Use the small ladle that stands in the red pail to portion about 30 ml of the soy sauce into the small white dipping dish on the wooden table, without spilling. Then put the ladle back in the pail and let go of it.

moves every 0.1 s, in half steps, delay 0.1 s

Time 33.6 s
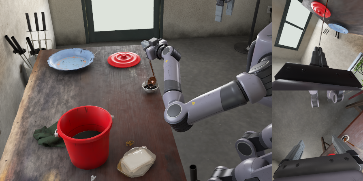C534 R598627583499600500436499423094e664590607 L503649562452517586419529450002e533662448

L450514470516500473500
L456516471516500476500
L464516476515500479500
L470516481512500481500
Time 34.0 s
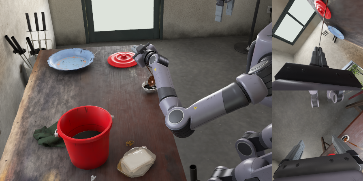C534 R598627583499600500436499423094e664590607 L493652556456515588427551455002e533662440

L482510490
hold
hold
hold
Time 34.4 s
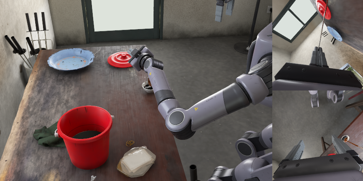C534 R598627583499600500436499423094e664590607 L490654554457514589430557457002e533662437

L503500501502500499500
hold
L500500500
hold
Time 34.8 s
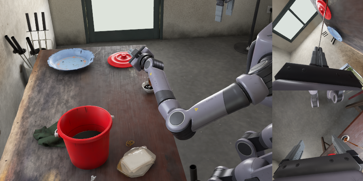C534 R598627583499600500436499423094e664590607 L490654554457514589430557457002e534662438

L508492505496500505500e495492503
L524476516491500515500e492490514
L546460528484500527500
L566450541476500536500
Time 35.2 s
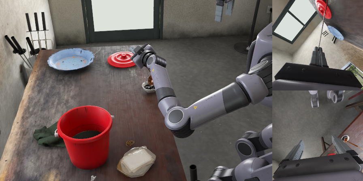C534 R598627583499600500436500423094e664590607 L495649557455515588424546454002e532660441

L573450546473500540500
L570454541475498539500
L547462518478496533500
L510466482480490522500
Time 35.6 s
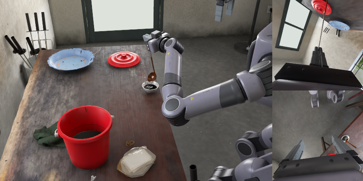C534 R598627583499600500436500423094e664590607 L509641565450518585417517447002e531658450

L477466448482484513500e483462480
L457460423481478512500e481456462
L445456412480474513500e484454458
L438452404478470514500e487454461
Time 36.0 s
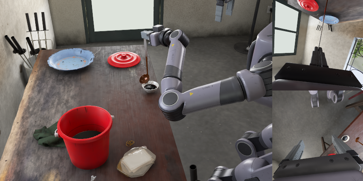C534 R598627584499600500436499423094e664590607 L503632553437523574424500435002e528650448

L434452402476470515500e491456459
L432456401477470516500e494458457
L428460403479470515500
L425460403478470514500
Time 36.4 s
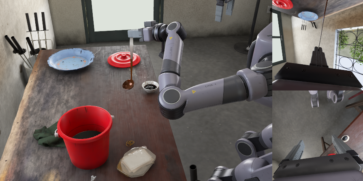C534 R598628583499600500436499423094e664590607 L488622531420525554441479422002e525641438

L421466403478466514500
L414476407478460514500
L408490413479456511500e498484501
L408500421482452509500e496486512
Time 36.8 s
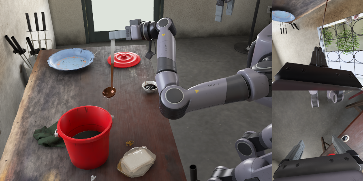C534 R598627583499600500436499423094e664590607 L468616509405523522470459414002e525635432

L410508424484450508500
L410514427485450507500
L413522429488452507500
L429538436490458506500
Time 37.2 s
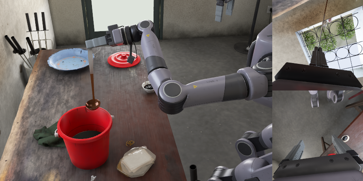C534 R598627583499600500436499423094e664590607 L448619492403518484505449414002e524634438

L448558447493466504500
L466584460499474503500e503524512
L479600466501478502500e505532508
L488602470501482502500e507538507
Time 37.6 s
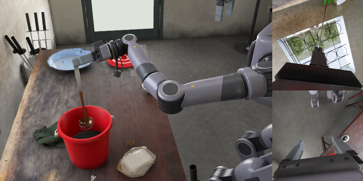C534 R598627583499600500436499423094e664590607 L440632483408515464523448418002e525637441

L494592475503484501500e507532507
L497568480502488499500
L499550487500492500500
L498542489500494500500
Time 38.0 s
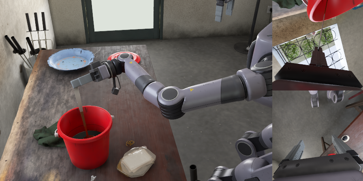C534 R598627583499600500436499423094e664590607 L438650478412515454533449421002e526645443

L498538489499494498500
L500536488499494498500
L501534490499494498500
L500532493497496499500
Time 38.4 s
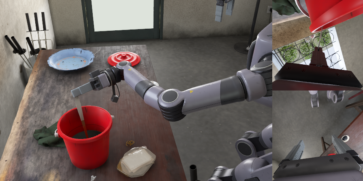C534 R598627583499600500436499423094e664590607 L438658475415515450536448423002e527648444

L499530494497496499500
L499526494496498498500
L500524496496498498500
L501522497496498498500
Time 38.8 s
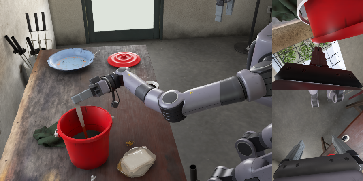C534 R598627583499600500436499423094e664590607 L438664474416515448537446424002e527650446

L501516497
hold
hold
hold
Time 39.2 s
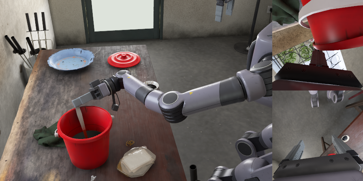C534 R598627583499600500436499423094e664590607 L438666474416515447537445425002e528651446

L500500500500500500513
hold
hold
hold
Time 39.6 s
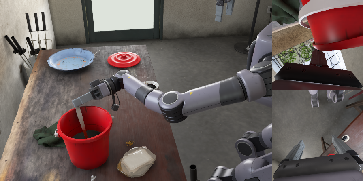C534 R598627583499600500436499423094e664590607 L438666474416515447537445425015e528651446

L500498500
L498494504
L496486509500500500540
L494474518500500500540
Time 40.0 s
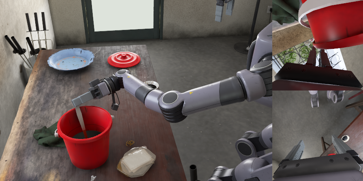C534 R598627583499600500436500423094e664590607 L437665475416515447537445425045e528650447

L496464524500500500535
L508460528
L523458530
L536454534e494482506
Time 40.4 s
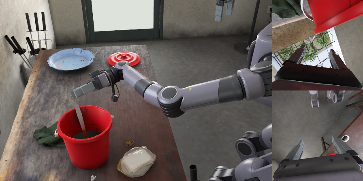C534 R598627584499600500436500423094e664590607 L438658479416515447537445425080e527648450

L543448539
L544452536
L537460533
L526472524
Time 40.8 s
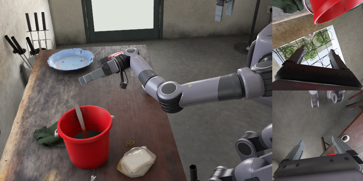C534 R598627583499600500436499423094e664590607 L447648487416515448537445425080e526645452

L516482514
L506492506
L501498502
hold
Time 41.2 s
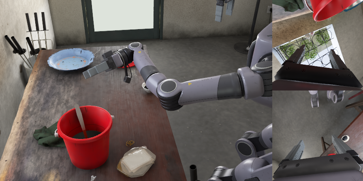C534 R598627583499600500436500423094e664590607 L450644490416515447537445425080e526644454

hold
hold
hold
L500502500
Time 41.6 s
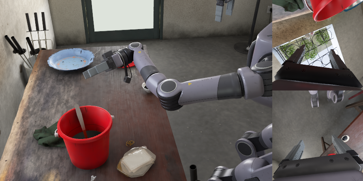C534 R598627583499600500436500423094e664590607 L450644490416515447537445425080e526644454

hold
L500502500
hold
hold
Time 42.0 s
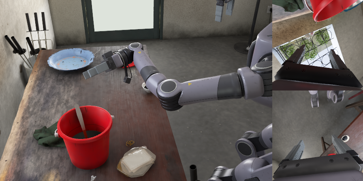C534 R598627583499600500436499423094e664590607 L450645490416515447537445425080e526644454

hold
hold
hold
hold
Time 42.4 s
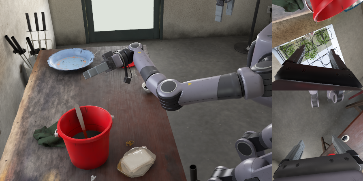C534 R598627583499600500436499423094e664590607 L450645490416515447537445425080e526644454

hold
hold
hold
hold
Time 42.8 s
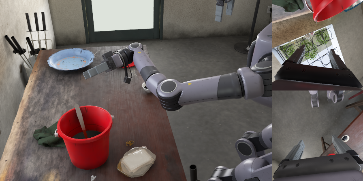C534 R598627583499600500436499423094e664590607 L450645490416515447537445425080e526644454

hold
hold
hold
hold
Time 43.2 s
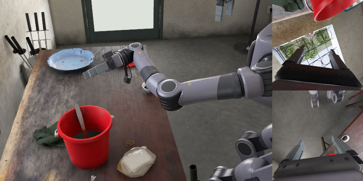C534 R598627583499600500436499423094e664590607 L450645490416515447537445425080e526644454

hold
hold
hold
hold
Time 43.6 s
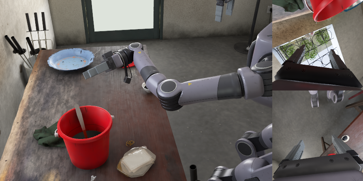C534 R598627583499600500436499423094e664590607 L450645490416515447537445425080e526644454

done
